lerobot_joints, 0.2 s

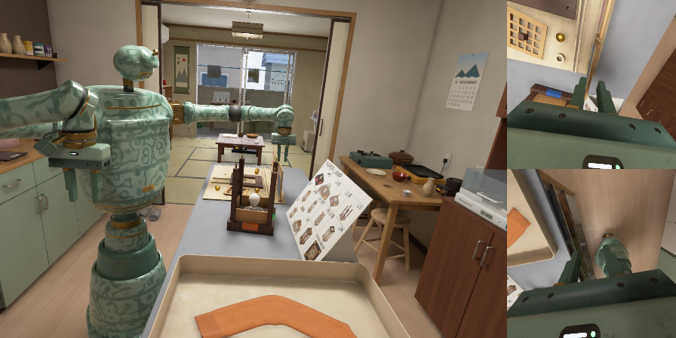R joints 118 75 -96 105 -127 129 43, 419 -418 1120, 0 0 -100, -86 -51 0, 40. L joints 97 60 -84 72 -130 115 93, 536 468 1048, 3 0 -100, 87 50 3, 20. Torso joints 343. Base. Camera 1032 -777 1405, -44 85 -30, 87 48 7
{"right_j1.pos": 118.2, "right_j2.pos": 75.1, "right_j3.pos": -95.9, "right_j4.pos": 104.8, "right_j5.pos": -127.1, "right_j6.pos": 129.2, "right_j7.pos": 43.2, "right_grip.pos": 37, "left_j1.pos": 97.3, "left_j2.pos": 60.0, "left_j3.pos": -84.5, "left_j4.pos": 71.7, "left_j5.pos": -130.3, "left_j6.pos": 115.3, "left_j7.pos": 93.2, "left_grip.pos": 19, "t1.pos": 342.9, "forward.pos": 0.0, "left.pos": 0.0, "turn_left.pos": 0.0}

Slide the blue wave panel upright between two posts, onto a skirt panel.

{"right_j1.pos": 118.2, "right_j2.pos": 75.1, "right_j3.pos": -95.9, "right_j4.pos": 104.8, "right_j5.pos": -127.1, "right_j6.pos": 129.2, "right_j7.pos": 43.2, "right_grip.pos": 37, "left_j1.pos": 95.3, "left_j2.pos": 60.1, "left_j3.pos": -84.0, "left_j4.pos": 72.2, "left_j5.pos": -130.2, "left_j6.pos": 113.2, "left_j7.pos": 94.7, "left_grip.pos": 19, "t1.pos": 342.8, "forward.pos": 0.0, "left.pos": -0.1, "turn_left.pos": 0.0}
